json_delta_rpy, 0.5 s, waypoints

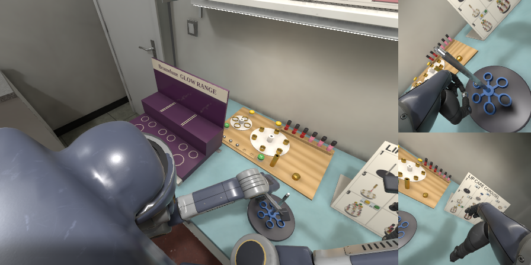R 479 -117 275, 0 0 -100, 100 0 0, 96, tips 15 -12 123, 21 106 124, 4 106 125, -13 107 122, -28 104 102. L 446 121 53, 1 0 -100, -100 9 -1, 5, tips 18 -33 106, 18 -60 108, 7 -45 63, -10 -43 56, -22 -42 51. Base. Head 51 46. Camera 84 63 686, 44 54 -72, 77 -63 0

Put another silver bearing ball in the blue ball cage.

{"right": {"position": {"x": 0.1, "y": 0.1, "z": -0.2}, "rotation": {"roll": 0.0, "pitch": -0.1, "yaw": 0.0}}, "left": {"position": {"x": -9.1, "y": -12.2, "z": -13.5}, "rotation": {"roll": -0.4, "pitch": 0.3, "yaw": -0.8}, "grip": 0.00, "thumb": {"thumb_x": 0.0, "thumb_y": -4.4, "thumb_z": -2.5}, "index": {"index_x": 1.0, "index_y": 6.5, "index_z": -3.1}, "middle": {"middle_x": 0.0, "middle_y": 0.7, "middle_z": 0.8}, "ring": {"ring_x": 0.7, "ring_y": 0.5, "ring_z": 0.5}, "little": {"little_x": 0.4, "little_y": 0.0, "little_z": -0.2}}}
